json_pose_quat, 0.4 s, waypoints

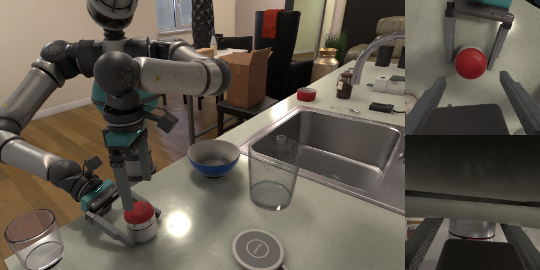R 493 114 19, 47 82 -33, -87 50 0, 80. L 489 118 117, -1 -1 -100, -97 24 1, 80. Camera 909 235 437, -89 3 -45, 6 100 -4
{"right": {"position": [0.493, 0.114, 0.019], "rotation": [0.501, -0.409, 0.706, 0.290], "gripper": 0.080}, "left": {"position": [0.489, 0.118, 0.117], "rotation": [0.005, 0.615, -0.788, 0.000], "gripper": 0.080}}

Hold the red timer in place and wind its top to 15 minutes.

{"right": {"position": [0.492, 0.114, 0.019], "gripper": 0.037}}
